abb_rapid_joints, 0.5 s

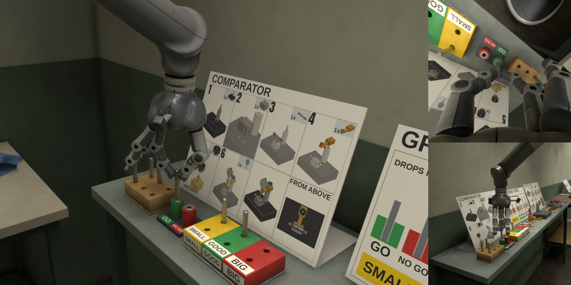R joints 13 23 17 102 -20 67 -148, 583 26 119, -3 8 -100, -68 72 8, 5, tips 0 -17 176, 30 95 177, 0 12 178, -30 95 176. Torso joints 755. Camera 299 -718 481, 42 84 -36, 90 -44 1
MoveAbsJ [13.2,22.9,16.5,102.1,-20.1,67.1,-148.5], vmax, fine, tool0;
g_MoveTo 4.9;
Set_thumb [0.0,-16.5,175.8];
Set_index [30.3,94.8,176.6];
Set_middle [0.0,11.7,178.2];
Set_ring [-30.3,94.7,175.7];
Set_torso [755.0];

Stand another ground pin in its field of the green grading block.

MoveAbsJ [16.5,22.3,15.9,98.5,-21.5,72.6,-154.5], vmax, fine, tool0;
g_MoveTo 0.0;
Set_thumb [0.0,-8.8,173.0];
Set_index [30.3,94.7,176.7];
Set_middle [0.0,-1.0,173.3];
Set_ring [-30.3,94.8,175.7];
